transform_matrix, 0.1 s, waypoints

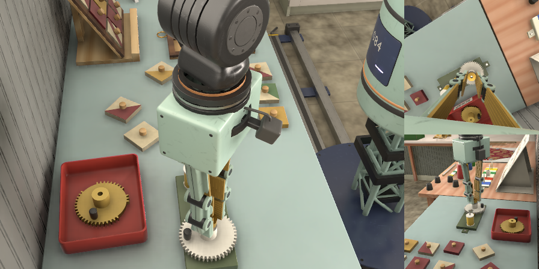R 583 420 77, 0 0 -100, 59 81 0, 25. Camera 650 848 673, -9 -70 -70, -99 12 1
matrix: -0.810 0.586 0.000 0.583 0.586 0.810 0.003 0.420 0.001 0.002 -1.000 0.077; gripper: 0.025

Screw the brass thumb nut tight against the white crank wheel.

matrix: -0.532 0.847 0.001 0.584 0.847 0.532 0.002 0.421 0.001 0.003 -1.000 0.077; gripper: 0.021
